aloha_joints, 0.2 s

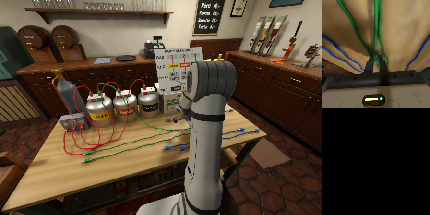R joints 16 21 120 -46 44 117, 471 -232 821, -7 -50 -87, 99 -13 0, 15. Torso joints 350. Base. Camera 8 129 1396, 78 -20 -60, -24 -97 0
[0.277, 0.375, 2.089, -0.794, 0.769, 2.036, 0.14, 0.350, 0.000, 0.000, 0.000]

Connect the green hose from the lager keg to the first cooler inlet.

[0.277, 0.330, 2.074, -0.755, 0.802, 1.974, 0.00, 0.350, 0.000, 0.000, 0.000]
